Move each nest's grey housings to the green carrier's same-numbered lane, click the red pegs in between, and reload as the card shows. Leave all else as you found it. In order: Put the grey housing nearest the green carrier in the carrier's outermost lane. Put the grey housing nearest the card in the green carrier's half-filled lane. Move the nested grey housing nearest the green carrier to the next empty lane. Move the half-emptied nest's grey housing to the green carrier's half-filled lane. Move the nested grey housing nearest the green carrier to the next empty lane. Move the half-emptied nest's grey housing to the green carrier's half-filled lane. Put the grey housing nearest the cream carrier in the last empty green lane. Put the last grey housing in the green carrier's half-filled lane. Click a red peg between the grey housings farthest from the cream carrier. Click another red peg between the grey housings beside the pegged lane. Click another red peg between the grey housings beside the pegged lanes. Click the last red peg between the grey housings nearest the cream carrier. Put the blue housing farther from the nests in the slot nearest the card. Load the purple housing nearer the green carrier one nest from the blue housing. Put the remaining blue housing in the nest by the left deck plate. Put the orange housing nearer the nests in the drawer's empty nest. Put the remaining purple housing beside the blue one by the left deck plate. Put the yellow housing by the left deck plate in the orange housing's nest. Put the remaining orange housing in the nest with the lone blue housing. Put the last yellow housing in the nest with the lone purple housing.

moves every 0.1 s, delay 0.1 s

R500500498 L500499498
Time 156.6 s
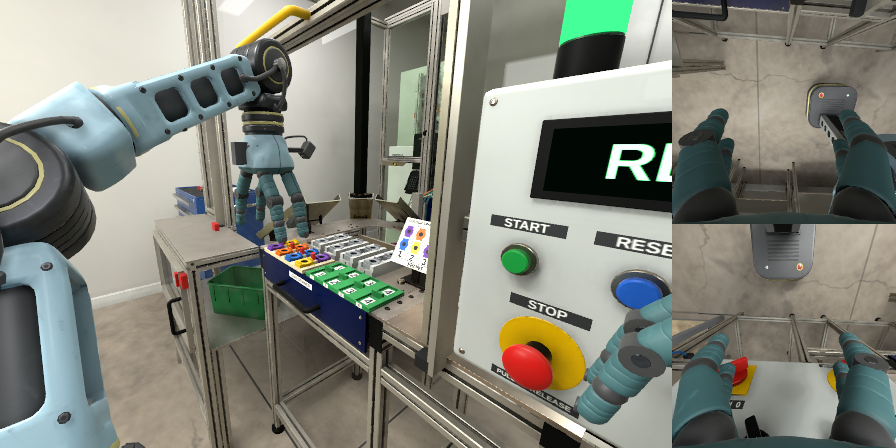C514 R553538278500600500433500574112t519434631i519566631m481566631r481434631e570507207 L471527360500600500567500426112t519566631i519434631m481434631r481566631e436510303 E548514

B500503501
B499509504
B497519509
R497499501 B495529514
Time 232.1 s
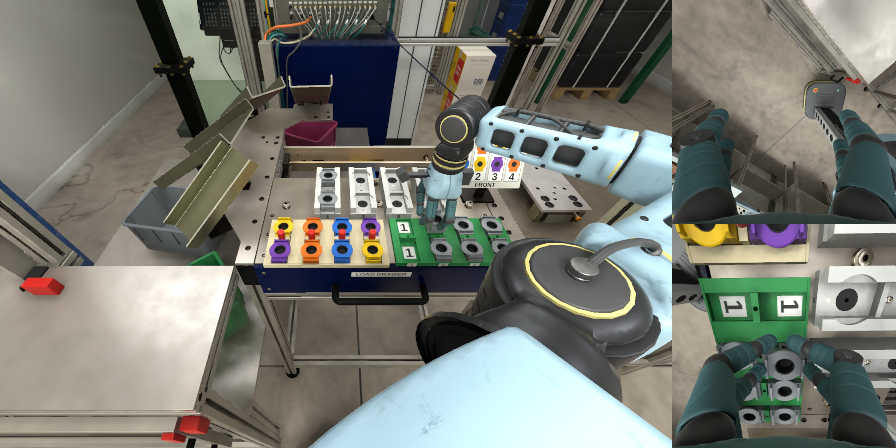C548 R550614358500600500500500600009t519485628i519510627m481529631r481472631e602551302 L365515205500600500575500567112t519566631i519434631m481434631r481566631e421497169 E458548

R500510499
hold
hold
hold
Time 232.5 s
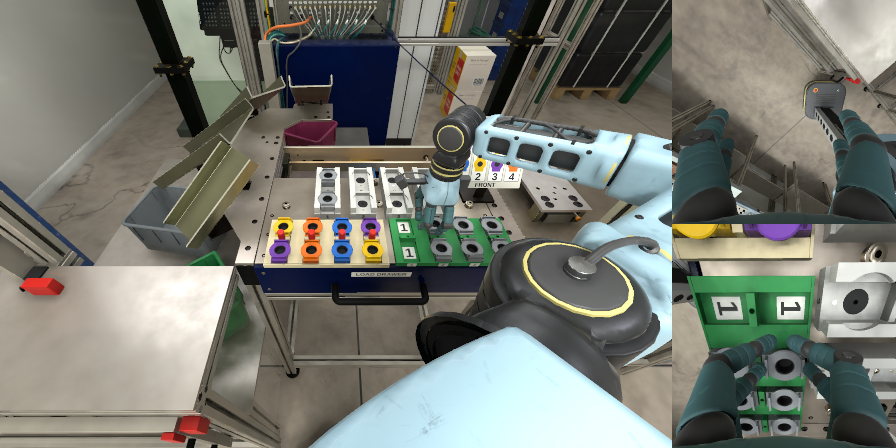C548 R550618358500600499500501600009t519485628i519510627m481529631r481472631e601550302 L365515205500600500575500567112t519566631i519434631m481434631r481566631e421497169 E458548

hold
R501500499
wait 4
Rr500518495
Rt500496501i500504502m500485497r500514497
Rt500489502i500514503m500495499r500504499
Rt500484503i500520504m500502500r500496500
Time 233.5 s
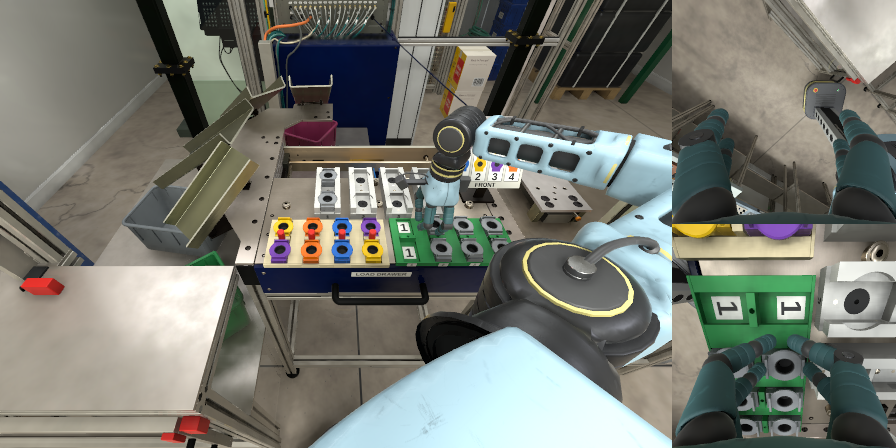C548 R550618358500600500500500600013t519483629i519512628m481529631r481472631e601550302 L365515205500600500575500567112t519566631i519434631m481434631r481566631e421497169 E458548

Rt500486502i500518503m500504500r500495500
Rr500496500
hold
Rr500499500
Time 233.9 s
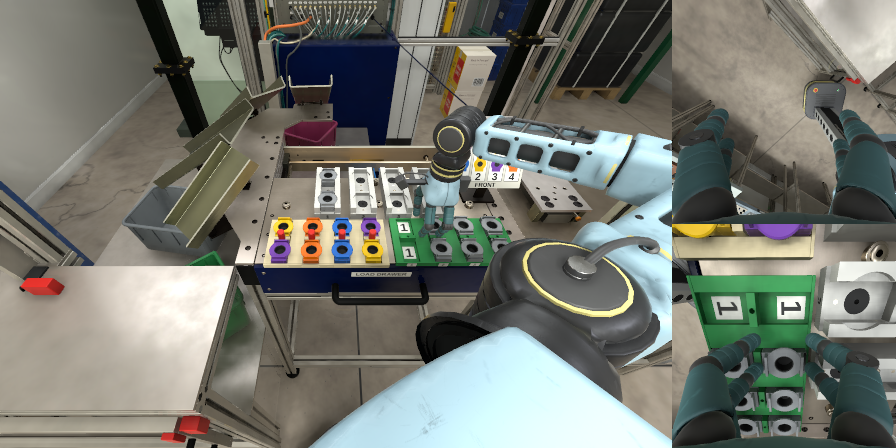C548 R550618358500600500500500600046t519468631i519530631m481532631r481468631e601550302 L365515205500600500575500567112t519566631i519434631m481434631r481566631e421497169 E458548

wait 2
R500492499t500489500i500511500m500511500r500490500
R500483499i500512500r500489500
R500473499t500491500m500511500
R499468500i500507500m500509500r500495500
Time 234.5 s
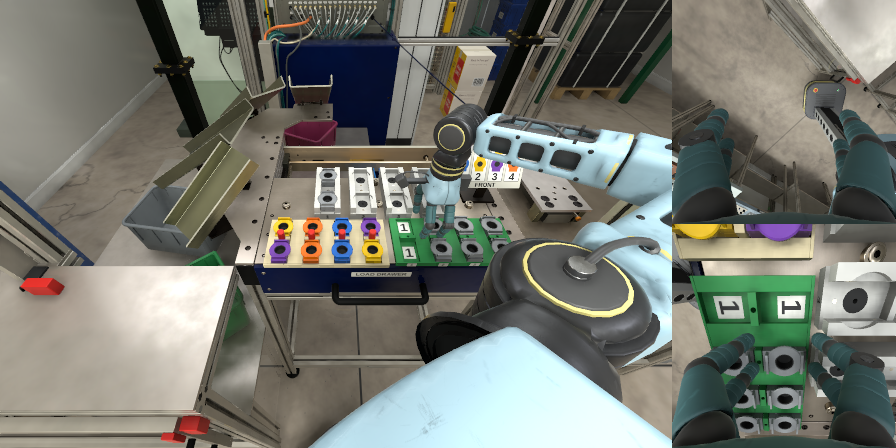C548 R550616358500600500500500600063t519459631i519538632m481537631r481461631e601550302 L365515205500600500575500567112t519566631i519434631m481434631r481566631e421497169 E458548

R495474501i500503500m500504500
R490482502m500501500
R481491505
R472496507m500499500
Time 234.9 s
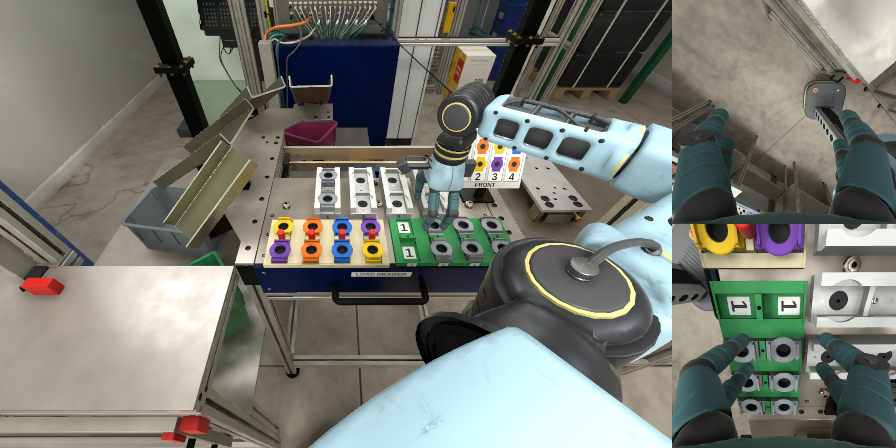C548 R549608358500600500500500600072t519456631i519544631m481545631r481457631e601550302 L365515205500600500575500567112t519566631i519434631m481434631r481566631e421497169 E458548

R461498511
R451499513
R444499516
R441500516
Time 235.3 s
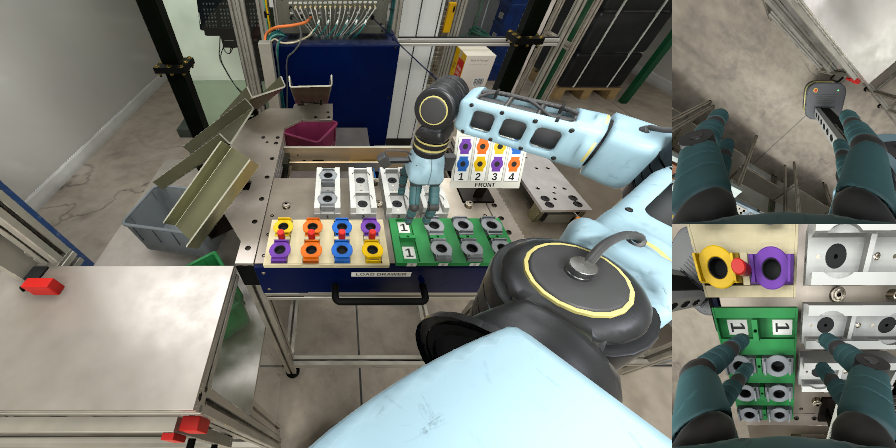C548 R539607361500600499500501600072t519456631i519544631m481544631r481456631e596551311 L365515205500600500575500567112t519566631i519434631m481434631r481566631e421497169 E458548

R439500517
R439500516
R438499516
R438499516e450505535
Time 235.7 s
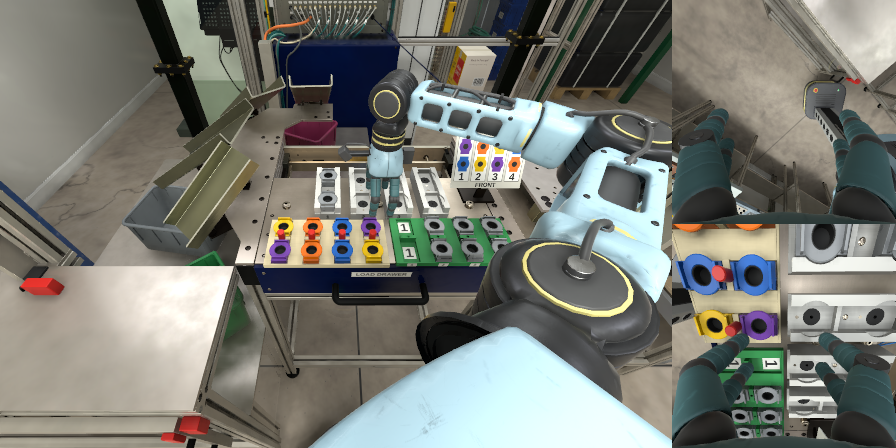C548 R520607367501600499500501600072t519456631i519544631m481544631r481456631e584553325 L365515205500600500575501567112t519566631i519434631m481434631r481566631e422497169 E458548

R440499516501499501500e449502531
R443500515e450502525
R451502514
R459506511
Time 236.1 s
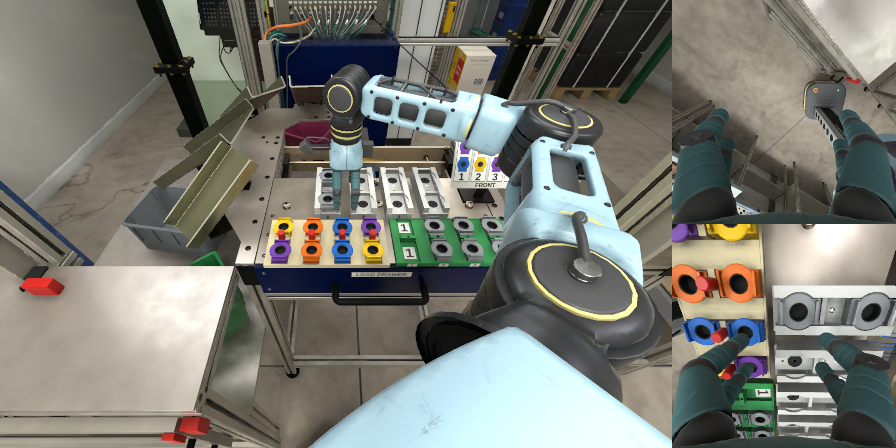C548 R502607372500600499499501600072t519456631i519544631m481544631r481456631e569555336 L365515205500600500575501567112t519566631i519434631m481434631r481566631e422497169 E458548

R470509508
R480511506
R489509503
hold
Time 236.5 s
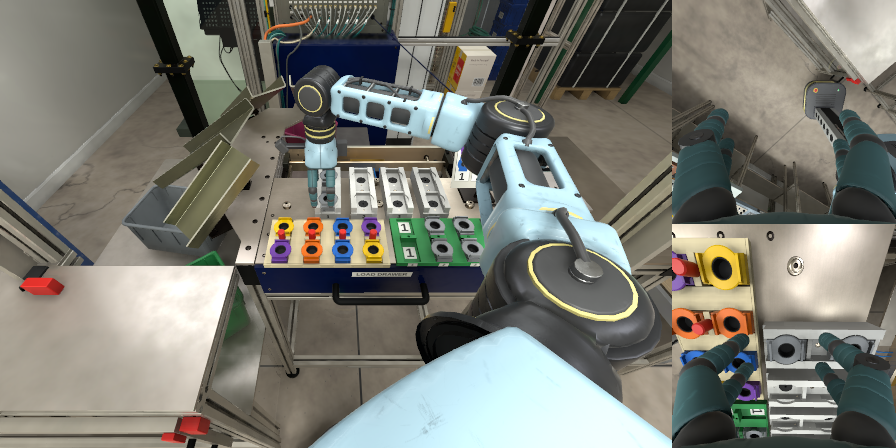C548 R491609375500600499499501600072t519456631i519544631m481544631r481456631e558556340 L365515205500600500575500567112t519566631i519434631m481434631r481566631e422497169 E458548

hold
hold
hold
hold
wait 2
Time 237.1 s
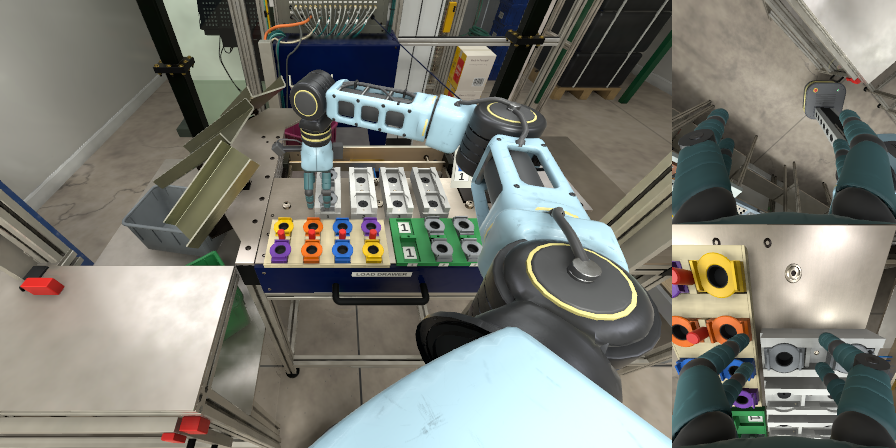C548 R489611376500600500499500600072t519456631i519544631m481544631r481456631e557557340 L365515205500600500575500567112t519566631i519434631m481434631r481566631e422497169 E458548

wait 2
R501508499t500512500i500489500m500488500r500511500
R502515499
R502515499t500512500i500489500m500488500r500511500
R501510499t500512500i500488500m500488500r500512500
Rt500512500i500488500m500488500r500512500
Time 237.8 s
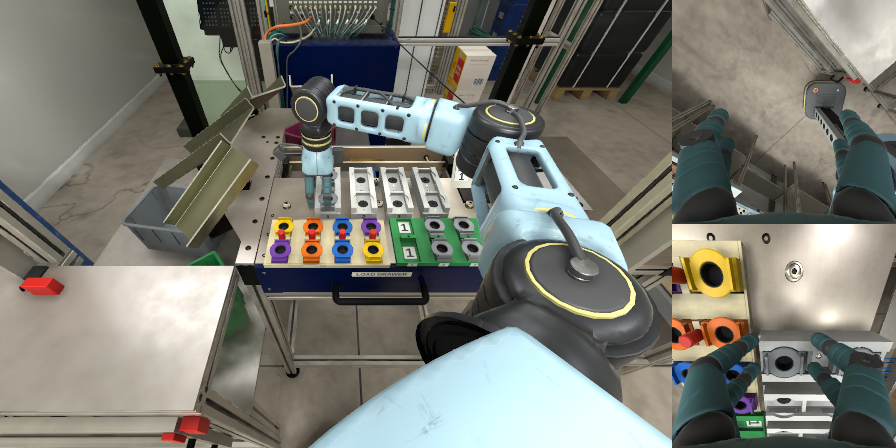C548 R489614376500600500499500600053t519466631i519536632m481535631r481465631e557558340 L365515205500600500575500567112t519566631i519434631m481434631r481566631e422497169 E458548

Rt500506500i500488500m500496500r500508500
Rt500505499i500494499m500501499r500500499
Rm500495499r500505499
Rt500505498i500494497m500489497r500511497
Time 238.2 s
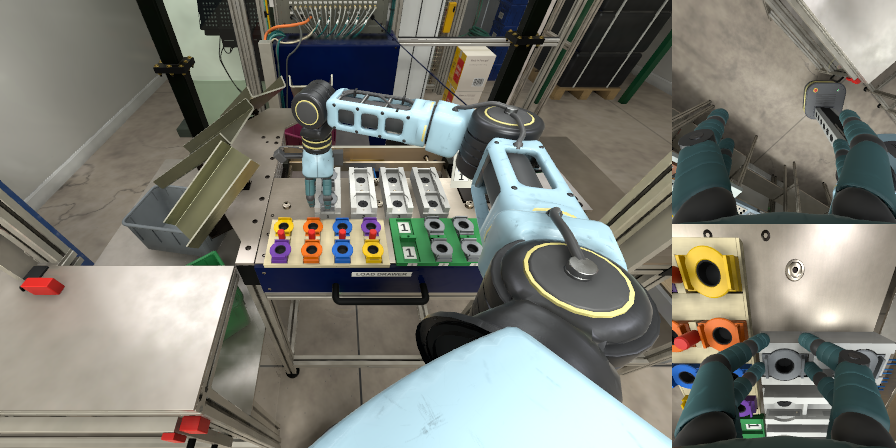C548 R489615376500600500499500600029t519478631i519523632m481530632r481471632e557558340 L365515205500600500575500567112t519566631i519434631m481434631r481566631e422497169 E458548

Rt500504499i500494498m500488498
Rt500504499i500493498m500487498r500513497
R501499500t500504499i500494498m500486497r500514497
R501493500i500495498m500485497r500515496
